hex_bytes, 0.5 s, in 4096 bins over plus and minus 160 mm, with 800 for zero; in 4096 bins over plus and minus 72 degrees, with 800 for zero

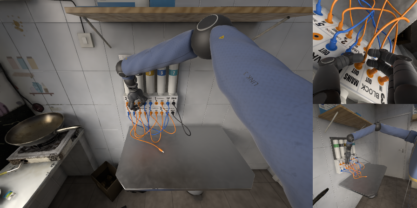R -133 481 760, 9 94 32, -82 25 -51, 7, tips 0 -15 157, 15 16 160, -15 15 159. Base. Head 7 31. Camera 773, 0 51 86, 100 0 0

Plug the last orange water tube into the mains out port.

81D80B7C2800800800D8D8007EE80280083E8088008368097FC7FE7FF800800
